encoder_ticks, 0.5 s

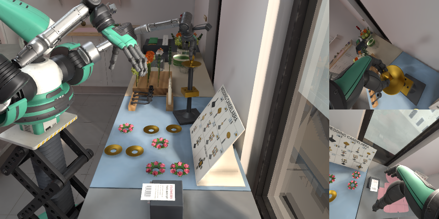R joints 126 28 -75 94 -94 103 -115, 452 -40 469, -1 0 -100, 100 0 -1, 96, tips 15 -12 123, 21 106 124, 4 106 125, -13 107 122, -28 104 102. L joints 130 53 -114 65 66 -109 93, 525 526 363, 1 3 -100, 8 -100 -3, 22, tips 15 -30 124, 24 -66 125, 6 -66 125, -10 -43 56, -22 -41 51. Torso joints 294. Base. Camera 835 -762 743, -30 84 -46, 94 34 1
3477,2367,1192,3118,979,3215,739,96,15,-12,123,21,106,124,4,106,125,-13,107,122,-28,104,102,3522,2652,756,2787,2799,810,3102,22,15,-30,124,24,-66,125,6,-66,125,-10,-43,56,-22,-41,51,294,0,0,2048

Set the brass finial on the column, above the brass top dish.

3477,2367,1192,3118,979,3215,739,96,15,-12,123,21,106,124,4,106,125,-13,107,122,-28,104,102,3509,2666,758,2807,2797,817,3119,6,18,-56,114,22,-51,120,6,-53,119,-10,-43,56,-21,-41,51,294,0,0,2048
